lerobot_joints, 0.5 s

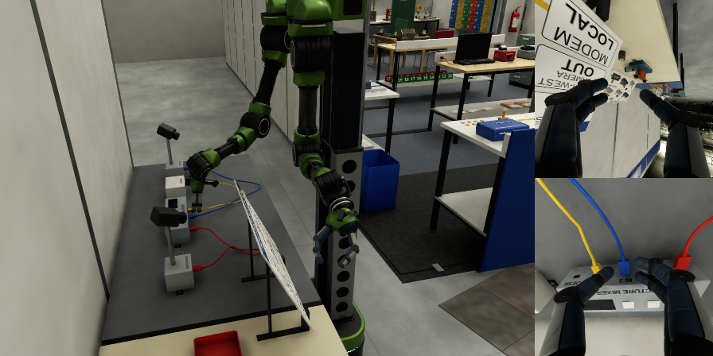R joints -40 23 63 -38 -109 -50, 507 32 86, 14 -7 -99, 3 100 -6, 27, tips 0 -23 145, 12 22 146, -12 22 146. L joints 84 -14 116 -19 -40 -94, 169 696 229, 51 64 -58, -79 62 0, 44, tips 0 31 145, 12 -30 146, -12 -30 147. Torso joints 816. Base. Camera 505 1548 899, -18 -89 -42, -98 21 -3
{"right_j1.pos": -40.3, "right_j2.pos": 22.9, "right_j3.pos": 62.6, "right_j4.pos": -38.1, "right_j5.pos": -108.8, "right_j6.pos": -50.1, "right_grip.pos": 22, "right_thumb_x.pos": 0.0, "right_thumb_y.pos": -22.6, "right_thumb_z.pos": 145.4, "right_index_x.pos": 11.5, "right_index_y.pos": 21.8, "right_index_z.pos": 146.3, "right_middle_x.pos": -11.5, "right_middle_y.pos": 21.9, "right_middle_z.pos": 146.0, "left_j1.pos": 84.2, "left_j2.pos": -14.1, "left_j3.pos": 116.0, "left_j4.pos": -18.6, "left_j5.pos": -40.1, "left_j6.pos": -93.9, "left_grip.pos": 35, "left_thumb_x.pos": 0.0, "left_thumb_y.pos": 30.8, "left_thumb_z.pos": 145.3, "left_index_x.pos": 11.5, "left_index_y.pos": -30.1, "left_index_z.pos": 146.4, "left_middle_x.pos": -11.5, "left_middle_y.pos": -29.8, "left_middle_z.pos": 146.5, "t1.pos": 815.9, "forward.pos": 0.0, "left.pos": 0.0, "turn_left.pos": 0.0}

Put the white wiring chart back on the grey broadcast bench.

{"right_j1.pos": -47.9, "right_j2.pos": 10.8, "right_j3.pos": 83.3, "right_j4.pos": -45.3, "right_j5.pos": -112.4, "right_j6.pos": -42.8, "right_grip.pos": 22, "right_thumb_x.pos": 0.0, "right_thumb_y.pos": -22.7, "right_thumb_z.pos": 145.3, "right_index_x.pos": 11.5, "right_index_y.pos": 21.4, "right_index_z.pos": 146.2, "right_middle_x.pos": -11.5, "right_middle_y.pos": 22.1, "right_middle_z.pos": 146.0, "left_j1.pos": 84.0, "left_j2.pos": -14.0, "left_j3.pos": 115.8, "left_j4.pos": -18.9, "left_j5.pos": -40.2, "left_j6.pos": -93.6, "left_grip.pos": 35, "left_thumb_x.pos": 0.0, "left_thumb_y.pos": 31.5, "left_thumb_z.pos": 145.2, "left_index_x.pos": 11.5, "left_index_y.pos": -30.2, "left_index_z.pos": 146.3, "left_middle_x.pos": -11.5, "left_middle_y.pos": -29.9, "left_middle_z.pos": 146.5, "t1.pos": 815.9, "forward.pos": 0.1, "left.pos": 0.0, "turn_left.pos": 0.0}
